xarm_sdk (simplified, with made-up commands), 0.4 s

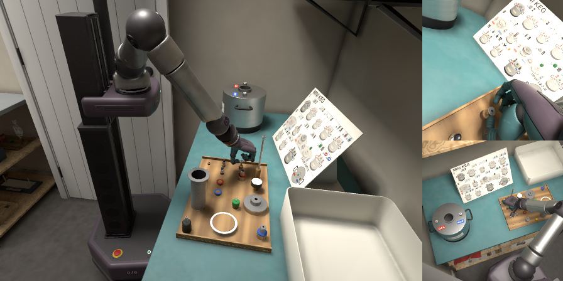R 492 -207 819, 5 2 -100, 95 31 5, 14, tips 17 27 106, 17 68 108, 6 43 74, -10 40 66, -21 40 59. Base. Camera 285 -992 1394, 9 85 -51, 100 -8 4
arm.set_servo_cartesian([491.9, -207.3, 818.5, 177.1, 0.0, 108.0])
arm.set_gripper_position(125)
arm.move_thumb(17.1, 26.6, 106.1)
arm.move_index(17.5, 67.8, 107.8)
arm.move_middle(6.1, 43.5, 74.3)
arm.move_ring(-10.2, 40.5, 65.9)
arm.move_little(-21.3, 39.5, 59.1)
base.move(0.0, 0.0, 0.0)

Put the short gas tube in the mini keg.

arm.set_servo_cartesian([492.3, -207.0, 816.9, 177.0, 0.0, 108.0])
arm.set_gripper_position(60)
arm.move_thumb(17.1, 31.6, 106.2)
arm.move_index(17.5, 62.8, 107.8)
arm.move_middle(6.0, 43.8, 73.6)
arm.move_ring(-10.2, 40.5, 65.5)
arm.move_little(-21.0, 39.6, 59.1)
base.move(-0.2, 0.1, 0.0)
